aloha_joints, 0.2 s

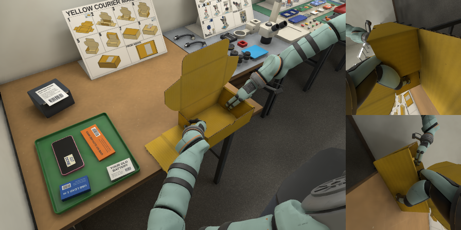R joints 85 53 -111 91 -1 13 43, 518 -114 25, 37 15 -92, -9 99 12, 20, tips 13 31 102, 18 64 105, 3 63 106. L joints 32 45 -48 106 29 -29 -33, 523 110 38, 83 -1 -56, 0 100 -1, 0, tips 12 -33 103, 18 -42 105, 3 -42 104. Torso joints 230. Base. Camera 117 458 647, 57 -40 -72, -57 -82 0
[0.554, 0.792, -0.844, 1.851, 0.513, -0.501, -0.571, 0.00, 0.012, -0.033, 0.103, 0.018, -0.042, 0.105, 0.003, -0.042, 0.104, 1.485, 0.926, -1.944, 1.583, -0.023, 0.234, 0.751, 0.25, 0.013, 0.031, 0.102, 0.018, 0.064, 0.105, 0.003, 0.063, 0.106, 0.230, 0.000, 0.000, 0.000]

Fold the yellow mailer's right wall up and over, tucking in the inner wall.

[0.541, 0.782, -0.842, 1.831, 0.483, -0.473, -0.589, 0.00, 0.016, -0.067, 0.082, 0.014, -0.016, 0.090, 0.005, -0.028, 0.094, 1.420, 0.945, -1.852, 1.579, -0.328, 0.242, 1.005, 0.06, 0.015, 0.044, 0.097, 0.017, 0.049, 0.102, 0.004, 0.051, 0.102, 0.230, 0.000, 0.000, 0.000]
